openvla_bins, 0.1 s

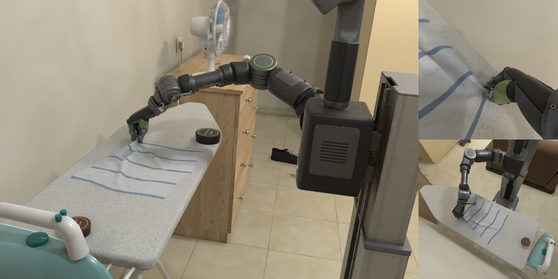R -235 -1 1403, -2 91 41, -95 -14 26, 0, tips 16 46 112, 25 62 113, 6 60 115, -11 57 112, -28 59 99. Camera 1418, 4 -93 -37

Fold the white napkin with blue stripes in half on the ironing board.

128 128 128 128 128 128 0 128 127 129 128 128 128 128 128 128 128 128 128 128 128 128
